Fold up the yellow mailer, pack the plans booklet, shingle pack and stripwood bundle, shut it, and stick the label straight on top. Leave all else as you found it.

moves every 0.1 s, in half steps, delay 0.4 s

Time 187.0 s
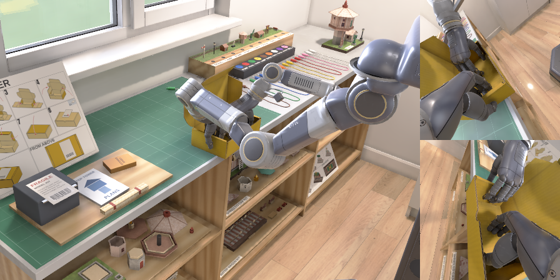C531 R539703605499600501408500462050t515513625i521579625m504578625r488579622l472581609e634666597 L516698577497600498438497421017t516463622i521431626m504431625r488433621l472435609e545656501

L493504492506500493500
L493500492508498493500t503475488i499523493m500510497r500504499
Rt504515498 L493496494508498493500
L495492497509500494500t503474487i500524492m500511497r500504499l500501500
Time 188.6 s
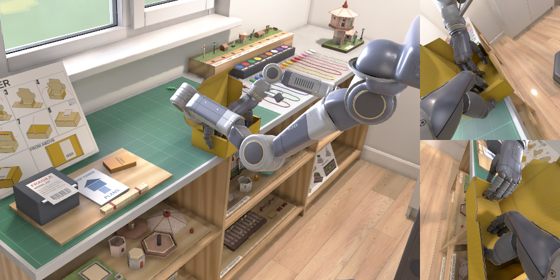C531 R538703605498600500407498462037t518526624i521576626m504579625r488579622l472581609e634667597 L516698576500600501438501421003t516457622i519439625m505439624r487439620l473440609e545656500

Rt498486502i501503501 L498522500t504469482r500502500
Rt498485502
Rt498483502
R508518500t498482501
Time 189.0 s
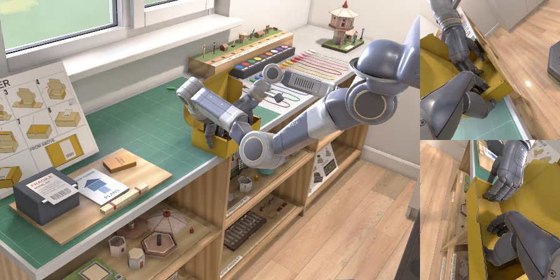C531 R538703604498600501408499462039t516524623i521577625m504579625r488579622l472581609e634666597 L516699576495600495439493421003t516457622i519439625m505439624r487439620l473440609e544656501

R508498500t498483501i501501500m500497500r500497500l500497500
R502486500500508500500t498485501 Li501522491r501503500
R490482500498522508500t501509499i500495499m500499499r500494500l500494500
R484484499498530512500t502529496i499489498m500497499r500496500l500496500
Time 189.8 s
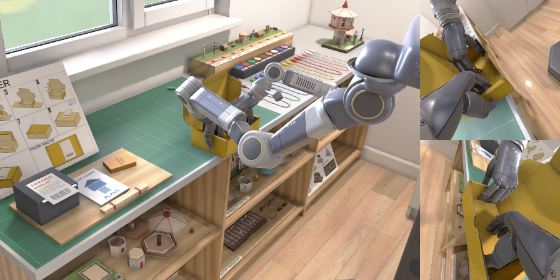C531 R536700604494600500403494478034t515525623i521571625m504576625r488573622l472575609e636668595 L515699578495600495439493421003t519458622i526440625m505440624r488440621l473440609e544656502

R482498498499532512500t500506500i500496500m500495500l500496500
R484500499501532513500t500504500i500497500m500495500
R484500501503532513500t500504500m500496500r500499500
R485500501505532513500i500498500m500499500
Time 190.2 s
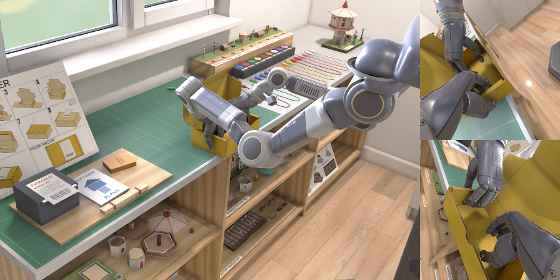C531 R532699604486599501401486500033t515522624i521569625m504571625r488569622l472571609e638671591 L515699578495600495439493421003t519458622i526440625m505440624r488440621l473440609e544656502

R487502501505532515500t501512497i500493498m500497499
R485502501505532515500t500501500i500499500m500499500
R485502501507532516500i500502500
R487502501507532516500i500504501
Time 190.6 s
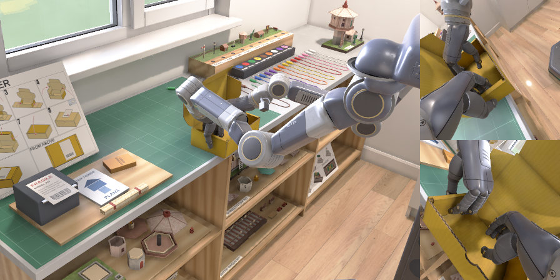C531 R528699604476597509407475527024t515527624i521565625m504566625r488567622l472569609e639673585 L515699578495600495439493421003t519458622i526440625m505440624r488440621l473440609e544656502

R487504501505530513500m500501500
R484502507504524511500 L498522498
R481500514503514507500 L489522506496504499500
R478500518502508502500 L479520512496506501500
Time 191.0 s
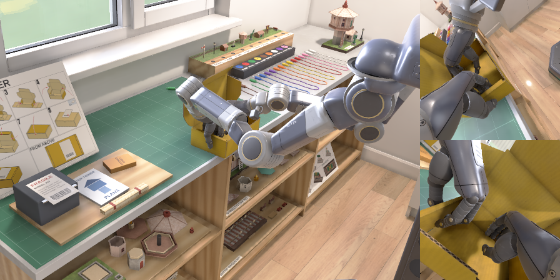C531 R525699605469593518418464545022t515528624i521565625m504565625r488567622l472569609e639675579 L515699578495600495439493421003t519458622i526440625m505440624r488440621l473440609e544656502

R477500522500506500500 L474520515496506501500
R477500520 L474520515498506502500
R480500518500504500500 L477522514498506502500
R485500513500504500500 L482520507
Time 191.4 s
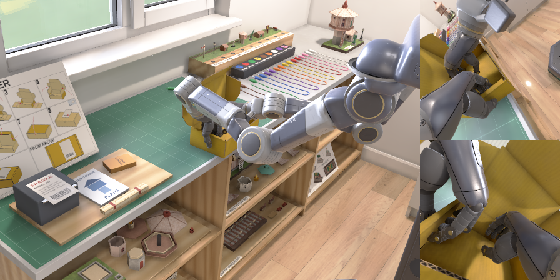C531 R520699607467591524426459554023t515528624i521566625m504566625r488567622l472569609e635674579 L513699579495600495438493422003t520458622i527440625m505440624r488441621l473440609e543652505

L492520500
L499522496498502500500
hold
hold
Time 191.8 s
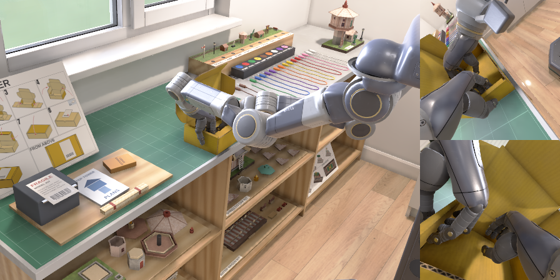C531 R516699611468591525428459556023t515528624i521566625m504566625r488567622l472569609e630671580 L507699583494600495435492424003t520458622i527440625m505440624r488441621l473440609e540644512

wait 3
R502500502
hold
hold
R502498500498498498500
R510476492497488495500 L501520494t498475487i493517493m499505498
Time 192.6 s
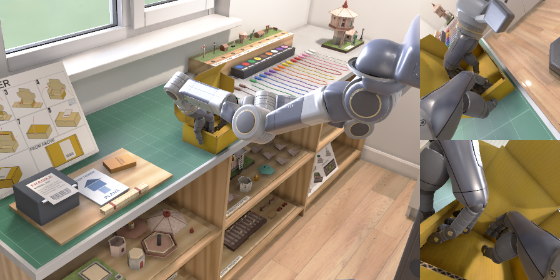C531 R516699611468591525428459556023t515528624i521566625m504566625r488567622l472569609e630671580 L507699584495600495435493425003t520458622i527440625m505440624r488441621l473440609e540644512

R520452482496478497500t500499500i500501500m500501500r500501500l500501500 Lt497481491i494514495m499504499r500501500
R534446464496478501500 L501518494t498485493i495512496m500503499l500499500
R545448450493482505500t500497500i500503500m500503500r500503500l500503500 Lt499488495i498511496m500502499r500501500
R549452441490486508500 Lt499490496i498509497
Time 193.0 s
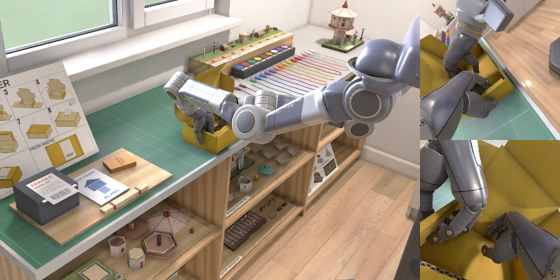C531 R517698611469592524427461555023t515528624i521566625m504566625r488567622l472569609e631671581 L507699584495600495435493425003t520458622i527440625m505440624r488441621l473440609e540644512

R546460436490490508500t500497500 L503516495t499492498m500502500l500499501
R528478432490492508500i500501500l500501500 Lt499492498i500508498m500501500
R507498428492492509500 L501514494t500493498i500507498
R485510427492494507500 Li500506499r500500501l500501500
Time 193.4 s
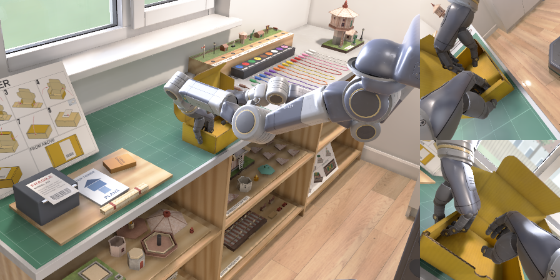C531 R524686602463592515420461545027t515526624i521568625m504568625r488569622l472570609e640675579 L507699584495600495434493425004t518458622i522439625m504439624r488440621l473439609e540644512

R470516428495498505500
R472522449 L501512494t500493497
R483528472 L501510494r500502499l500501500
R492528488 Lt500494498
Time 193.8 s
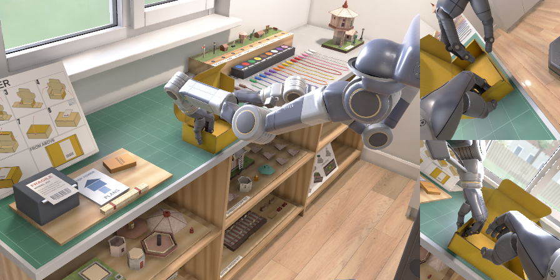C531 R529683587457590506420459543030t515524624i521569625m504569625r488570622l472572609e644677574 L507699584495600495434493425005t518460623i522439625m504439624r488441621l473438609e540644512

R499526496
R502524498 L501508494i499506498m501500500r500501500l500501500
R504524501
R504530501 L501508494
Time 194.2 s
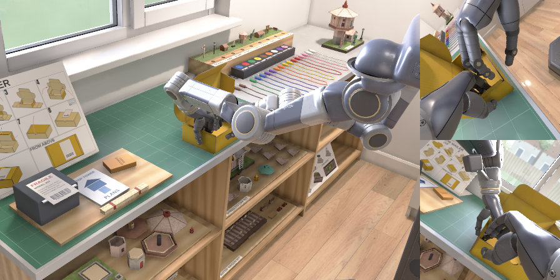C531 R523688577456589505420458543030t515524624i521569625m504569625r488570622l472572609e642677573 L507699584495600495434493425005t518459623i522439626m504439624r488441622l473440609e540644512

R504534501499500496500
R504540499
R504544499i500496500 L501504496
L501504496
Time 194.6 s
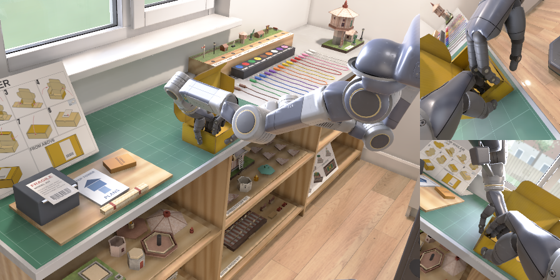C531 R524690577453588505421455543031t515524624i521571625m504569625r488570622l472572609e644677573 L507699584494600495434492425006t517460623i521439626m505439624r487441622l473441609e540644512

Ri499493500
R501540504i499491500
Ri498490500 Lt502492497m499501500l500501500
R503538505i498489500 Lt503490497i500507498m499502500
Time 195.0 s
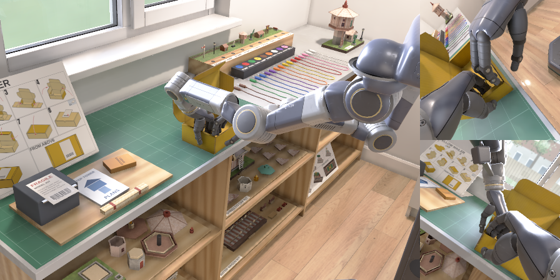C531 R524691576451587505422454542033t515524624i522575625m504569625r488570622l472572609e645678572 L507699583494600494435492425006t517460623i521439626m505439624r487441622l473441609e540644512

R503528505i498488499 L502504498t504483493i500511497m499504499r500503499
R501518504497500487500i499487499 L502502500501498496500t503486494i500509497m500503499r500502499l500501500
R501508504i499487498 L502502500503498495500t500496498i500503499m500501499r500501500l500500499
R502500500i500488498 L504500499503498495500t499501500i499500500m501499500r500499500l500499500
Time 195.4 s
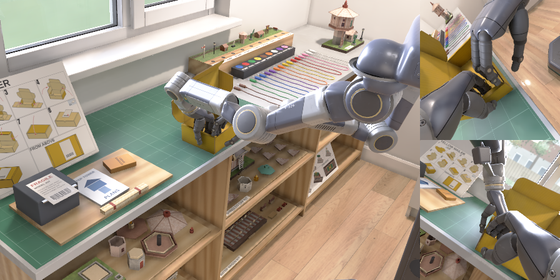C531 R524691576450587505422453542033t515524624i522575626m504569625r488570622l472572609e646678572 L507699583494600495435492425006t517460623i521439626m504439624r487441622l473441609e540644512

R503488496i500488497 L504498499503496496500t499502500i499498500m500498500r500498500l500497500
R507478495501498496500 L504496499505496497500i500499500r500499500l500498501
R509468494500498498500i500497499 L506484499507498495500t500501500i500498500m500498500r500498500l500498500
R509466496i500507501e489496512 L507466495510500492500t500504500i500496500m500496500r500496500l500496500
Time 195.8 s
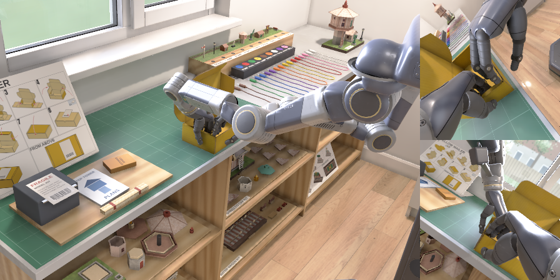C531 R524690577454588504421456542031t515524624i520570626m504569625r488570622l472572609e644678573 L507699584497600496435495424006t517460623i521439626m504439624r487441622l472442609e540644512

R509466494i501509501 L508444491513500488500t499511501i500493500m500493501r500490500l500492500
R509470498t500499500i501509501m500501500r500501500l500501500 L506434489515496487500t499508501i500498500m500498501r500495500
R509482508501492494500 L499452484511484488500t499511501i500496500m500496501r500494500l500491500
R508492522502486490500t500498500i500503500m500502500r500502500l500502500 L492478478502470490500t499506501m500498500
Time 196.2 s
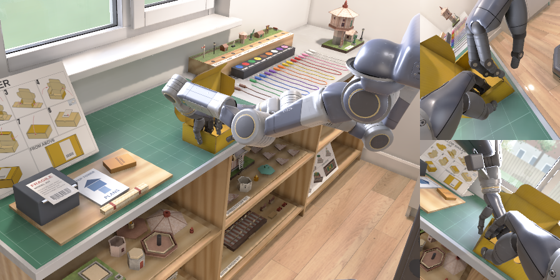C531 R525685576455589504419458542026t515524624i520560624m504569625r488570622l472572609e643677574 L508697584501600500437501423010t517462623i521437626m504437624r487439622l472439609e540646510

R508498528502484488500i500502500 L488490479498464491500t499506501i500496500m500496500r500496500l500495500
R508500530502484488500i500502500m500502500r500502500l500502500 L486492479498464491500
R508500530502484488500 L486492479498464491500t500503500i500498500m500497500r500498500l500498500e507520469
R508500528502484488500t501498500i500502500m500502500r500502500l500502500 L486490479498464491500t500503500i500498500r500498500l500498500
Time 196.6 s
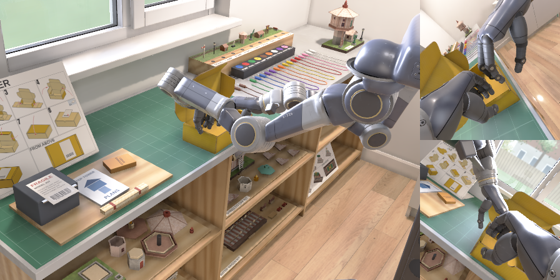C531 R527681577458591503417460538032t515523624i521570625m504570625r488570622l473573609e642677576 L508685581509599509444513418026t516473624i521432626m504432625r487431622l472430610e540650504

R508500528504486489500 L486490477498464491500i500498500m500498500l500497500
R508500528504486489500t500498500i500502500m500502500r500502500l500502500 L486490479497464493500t500503500i500498500m500498500r500498500
R508500528502484488500 L486492481498464491500i500498500m500498500l500498500
R508498528502484488500t500498500i500502500m500502500r500502500l500502500 L485492485498464491500t500503500i500497500m500497500r500497500l500498500
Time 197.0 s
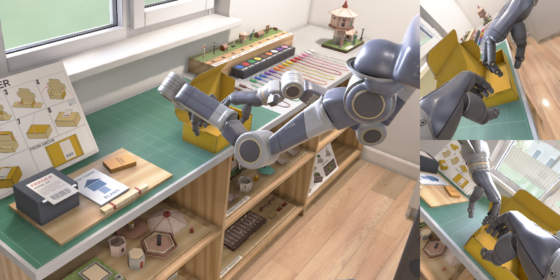C531 R528681584467594499408468525036t515522624i521572625m504572625r488573622l473575609e640675580 L505683576514598511474514405035t515478625i521428626m504428625r487427622l472426609e543656497

R508500530502484488500 L484492487498466489500
R508500528502484488500t500498500m500502500r500502500l500502500 L486492489500466490500t500503500i500498500m500498500r500497500l500497500
R508498528502486488500i500501500 L485492493500466490500
R508498528502486488500t500498500i500502500m500502500r500502500l500502500 L485494495501466488500t500502500i500498500m500498500r500498500l500497500
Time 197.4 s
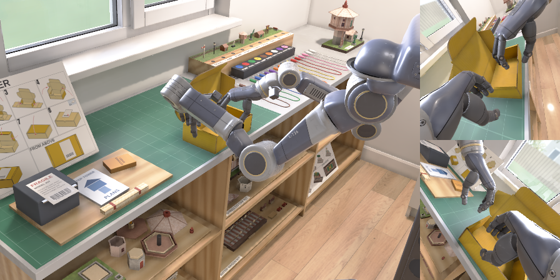C531 R530681590476597499404476513040t515520624i521574625m504574625r488575622l473577609e637673585 L501681572516598514502514401040t515481625i521425626m504425625r487425622l472423610e546660493

R508500528502484488500 L484494497503466486500
R508500528502484488500t500498500i500502500r500502500l500502500 L484494501503466486500t500503500i500497500m500497500r500498500l500498500
R506500528502484488500m500501500 L483496503503466486500
R507500526502484488500t500498500i500502500m500502500r500502500l500502500 L483496503503466486500t500503500i500497500m500497500r500497500l500498500
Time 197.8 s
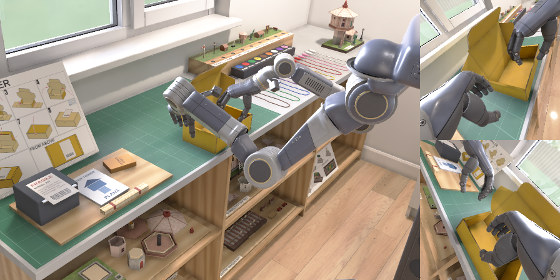C531 R532681597485599498401485501043t515518624i521576625m504577625r488577622l473579609e634669591 L497680570521596519529512405045t515484625i521423626m504423625r487422622l472420610e548662491

R509500526502486488500 L485494501503466486500
R506504528504484489500 L485494503502468488500
R499530524504482493500 L484498507501480494500
R492558519500480498500 L485500513
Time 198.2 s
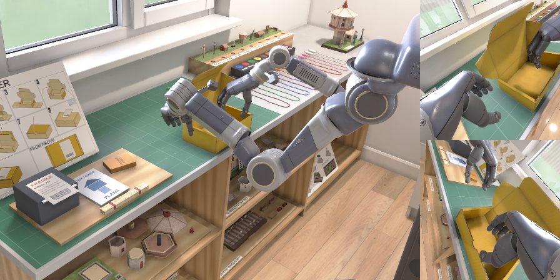C531 R533681602494600499401494490046t515516624i521578625m504578625r488578622l473581609e630665596 L494679571525593527552510415050t515486625i521421626m504420625r487420622l472418610e550664491

R488572516500478500500 L484500517
R487570514500478500500 L482500517500500500500
R490560510500484502500 L483500515
R494550507500490502500 L485498515
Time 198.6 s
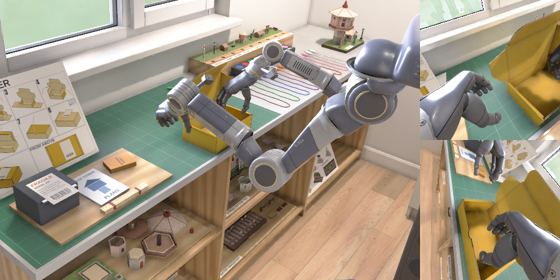C531 R534686608501600500403501477049t515515624i521579625m504579625r488580622l473582609e628662600 L490679572526591533567507426053t514487625i521419626m504419625r487419622l472417610e550663493

R499540504 L485500515
R502528500502498500500 L485500513
R506528499 L492500509
L497502505
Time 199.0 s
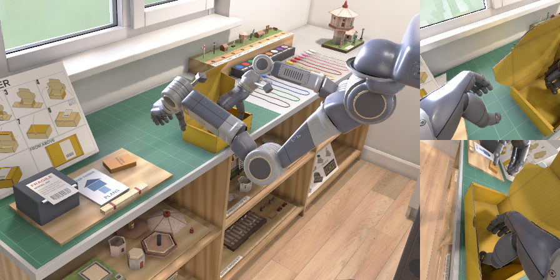C531 R531701611500600500407500463049t515515624i521579625m504579625r488580622l473582609e626660599 L485679576526591533567507426053t514487625i521419626m504419625r487418622l472417610e547660496

hold
Ri499500501
Rt498502501 L503500505t501497500i500503500m500504500r500503500l501503500
L514498530500502500500t501492499i500504499m500502499
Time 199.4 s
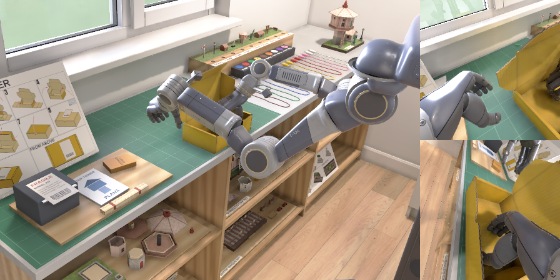C531 R530703611499600501408500461050t516514624i521579625m504578625r488580622l473582609e625660599 L483679578526591533567507426053t514487625i521419626m504419625r487418622l472417610e545658497

R508530502t497503501i499501501m500502501 L527498548500504500500t500497500i500503500m500503500r500503500l500501500
R508530502m500501500 L535498526500502502500t500494500i500503500m500502500l500501500
Ri500502500 L542500493499502506500t500502500i500501500
Rt497504500 L554502479497502514500m500501500
